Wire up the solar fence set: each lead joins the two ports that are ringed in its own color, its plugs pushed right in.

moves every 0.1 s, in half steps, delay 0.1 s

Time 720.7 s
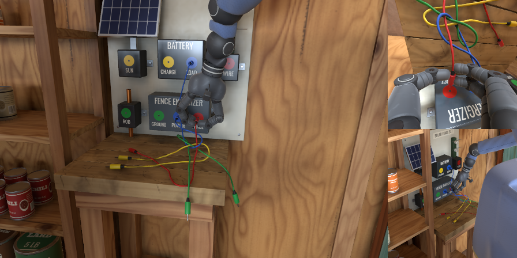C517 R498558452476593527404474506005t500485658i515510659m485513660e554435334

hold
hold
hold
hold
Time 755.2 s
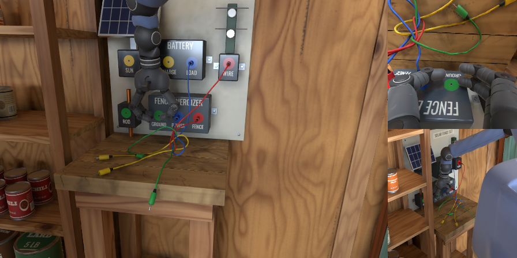C517 R465557461504598520402499522027t500474659i515524660m485524660e523425366

R483504465501554501500e495518509
R481506461501562501500e493520510
R483506463501564501500e493522510
R483504463501562501500e488520513
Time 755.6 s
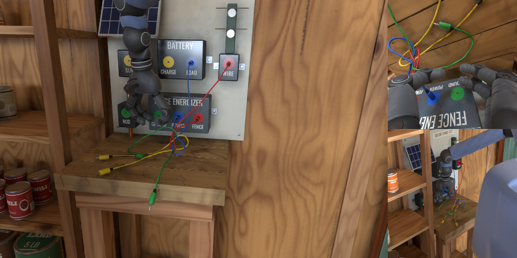C517 R462558453511598518421498561028t500474659i515524660m485524661e522428368

R483506463501562501500
R481506464503564500500
R480506463503564500500e474502520
R483508463503562500500e468484520
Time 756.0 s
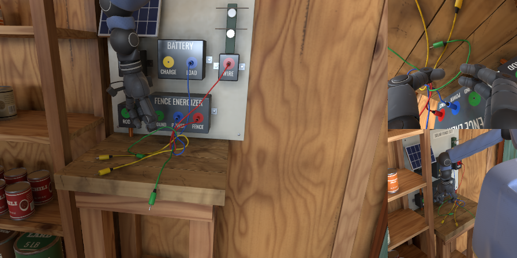C517 R459560445518598513457496590028t500474659i515524660m485524661e518430371

R484508464503562500500e461474522
R483514465503562500500e464486522
R486518471503562500500e474512520
R491526481501560499500e484534518
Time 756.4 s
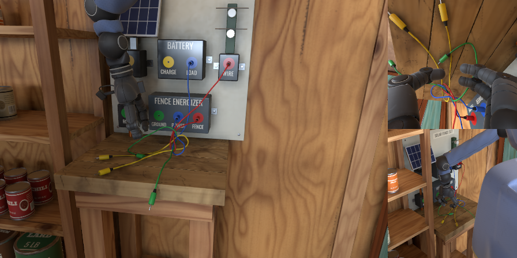C517 R456563438522597506502493600028t500474659i515524660m485524661e512427375

R495532490501556499500e484540518
R497526497501542499500e481516515
R497514500500526500500e479490511
R497502500500512500500e482486508
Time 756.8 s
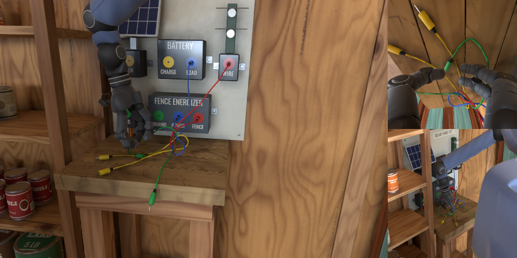C517 R456569436523597499533493594028t500474659i515524660m485524661e508430378

hold
hold
hold
R497506497501500496500
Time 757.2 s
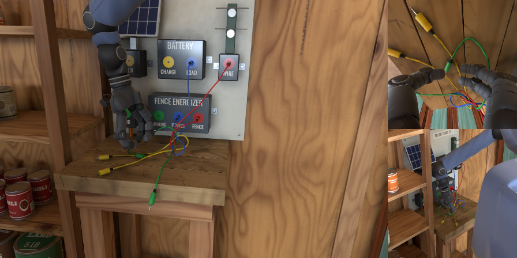C517 R456569436523597499535493594028t500474659i515524660m485524661e507429378

R496514496501500493500
R496524496502500489500e495552512
R497532497504500487500e505592510
R498536496501500490500e505584507
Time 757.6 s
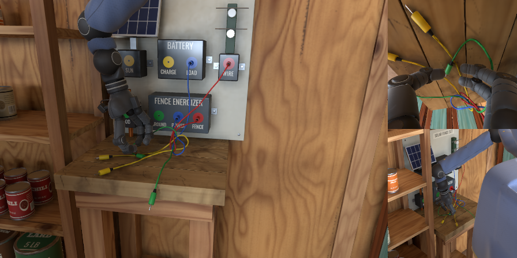C517 R455574436530595500534489593028t500474659i515524660m485524661e506439380

R499530499
R497516500
R496508499
R497504497
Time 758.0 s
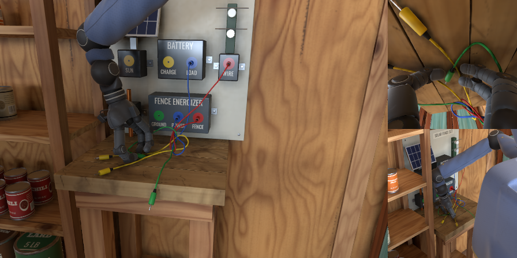C517 R456579436532595500534489593028t500474658i515525660m485524661e505445381

hold
Rt500499500
hold
Rt500504501i500496501m500495500
R497502500
R494500500i500495501m500494500
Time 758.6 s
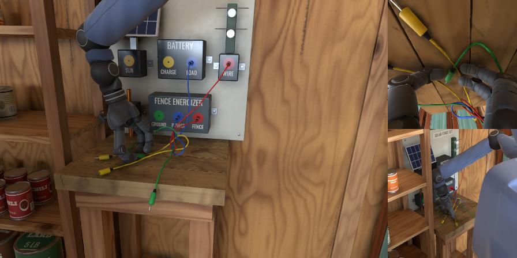C517 R456579436532595500534489593024t500476658i515524660m485522661e505445381

Rt500503500i500495500m500494499
Rt500503500i500495500m500494499
Rt500503500i500495501m500495500
Rt500503500m500495500
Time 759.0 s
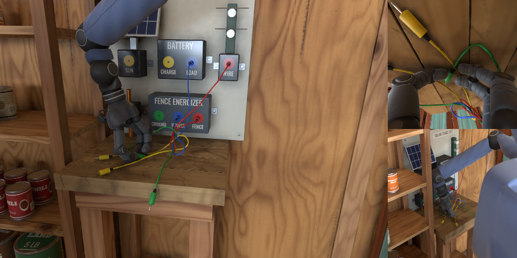C517 R455579436532595500534488593014t500480659i515519659m485515660e505445381

R499500499500500500500t500504500i500496501m500495500
Rt500504500i500495501m500495500
Rt500499500m500499500
Rt500499499i500495500m500500499
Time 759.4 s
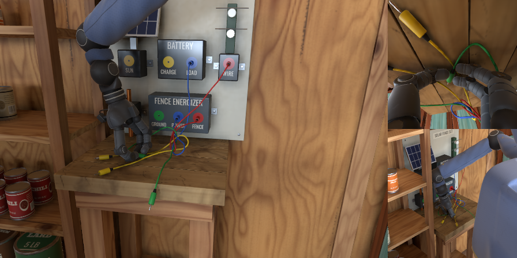C517 R455579436531595500534488593008t500483660i515515660m485512661e505445381

Ri500495500
hold
Ri500496501
Ri500496501
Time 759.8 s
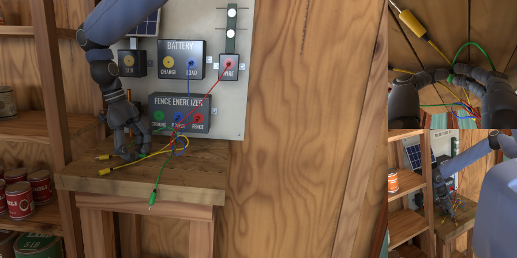C517 R455579436531595500534488593007t500482659i515510659m485512660e505445381

hold
Ri500496501
Ri500496501
Ri500496501
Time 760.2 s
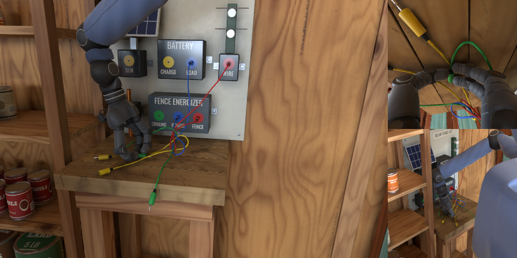C517 R455579436531595500534488593006t500481659i515507659m485512660e505445381

Ri500496501
Rt500505498i500499499m500497498
Ri500499499
Rm500497499
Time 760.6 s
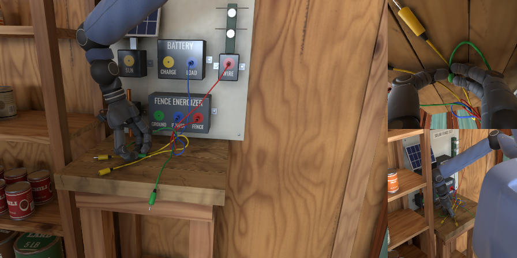C517 R455579436531595500534488593005t500482659i515506659m485512660e505445381

Ri500498500
Rt500505498m500496499
Ri500497499
hold
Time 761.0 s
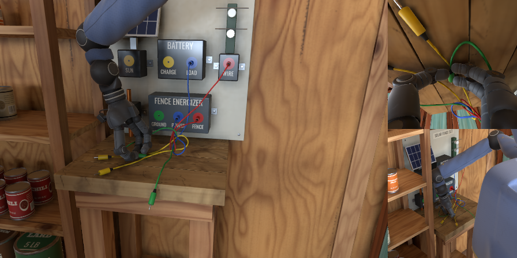C517 R455579436532595500534488593004t500483659i515507659m485512660e505445381

Rt500506497m500495497
Rt500507497i500496499m500494497
hold
Rt500508496i500495498
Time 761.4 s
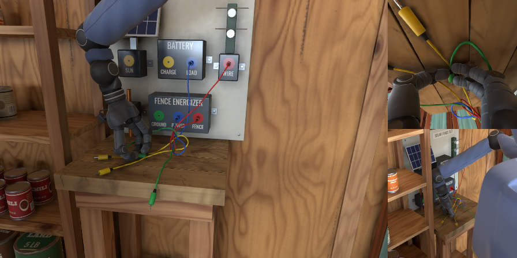C517 R455579436532595500534488593004t500483659i515507659m485512660e505445381

hold
Rt500509496i500494498m500493497
hold
Rt500510495i500493497m500492496
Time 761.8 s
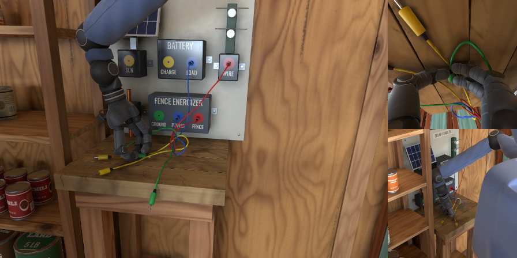C517 R455579436532595500534488593004t500483659i515507659m485512661e505445381

hold
R499492499500498500500t500511494i500492496m500490495e492482503
R499480499500494500500e486452503
R497464497499478499500i500491496e490438499
R497450497496458499500t500513492i500491495m500489494
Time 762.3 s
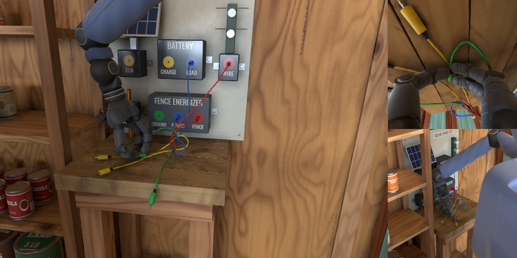C517 R455576436532595501530489595004t500483659i515506660m485512661e503437381

R493444502496444499500i500490495
R486442509494438500500t500514492m500488494
R478448518494434500500i500490494e504448487
R469458528496432499500t500515491i500489494
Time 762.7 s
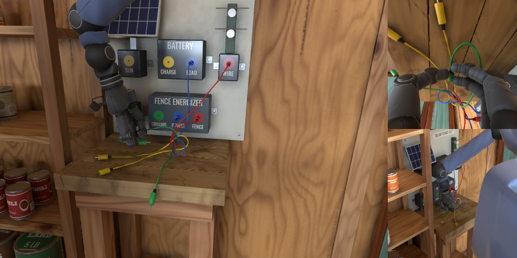C517 R454565438529595511489492599003t500483660i515506660m485512661e505424378

R462468536497432497500t500516490m500487493e500478494
R459474539497434497500i500488493e507498495
R459482539497434497500t500517489m500486493e503496497
R461484540497434497500t500513492i500488494m500493497e496486499
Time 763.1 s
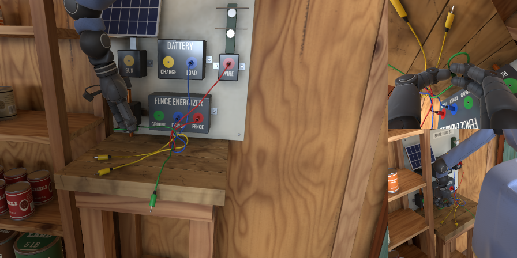C517 R446559446522595522442494581000t500488658i515504659m485502656e505420377

R459484542497434497500t500514491m500495498
R460484544498432496500t500515491i500487493m500495498
R465488544498436496500i500486493
R472492542500442497500t500514491i500487493e499494499
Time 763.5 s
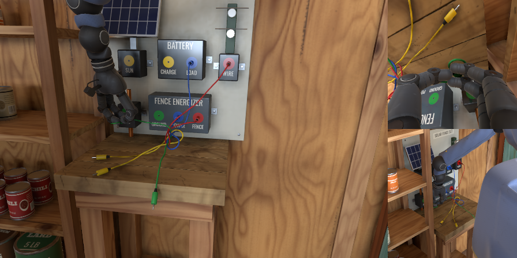C517 R437556455512595529410498544000t500489659i515504660m485500656e503417377

R483496536501456499500t500516489i500485491m500493496e501496499
R493498529500472500500t500517488m500492496
R498498517500486500500t500515490i500486492m500494497
Rt500512492i500489494m500497498
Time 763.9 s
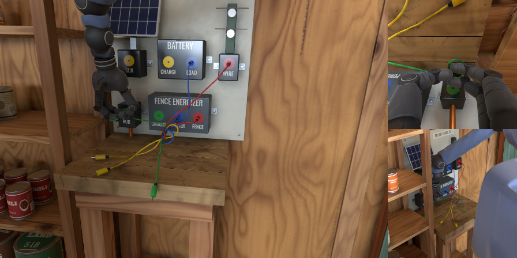C517 R435556463505595531402499517000t500489659i515504660m485500657e502416377

R497498500t500509494i500491495m500499499
hold
Rt500510494
Rt500511493i500490495m500498499
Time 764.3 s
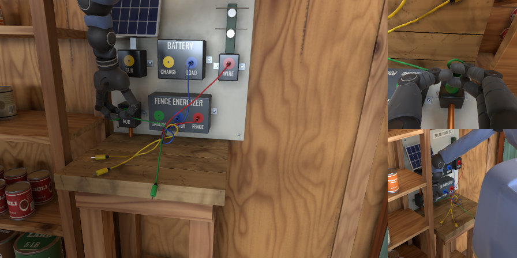C517 R435556463504595531401499517000t500489659i515504660m485500657e503416377

Rt500513492i500488494m500496498
Rt500515490i500487492m500494496
Rt500516488i500485491m500493495
Rt500517488m500492495
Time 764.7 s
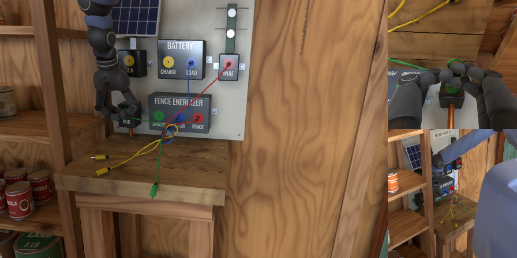C517 R435556463504595531401499517000t500489659i515505661m485500657e503416377

Rt500514491i500487493m500495497
Rt500511493i500490495m500498499
Rt500509494i500491495m500499499
R497496492500504500500
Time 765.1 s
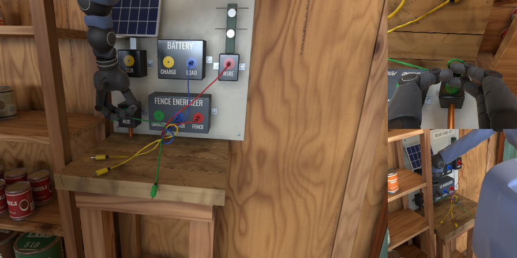C517 R435556463504595531401499517000t500489659i515505661m485500657e503416377

R495496482500510500500
R501498469501526501500
R511500461500544503500m500498499
R523504456500556503500t500511492i500489494m500496498e503516503
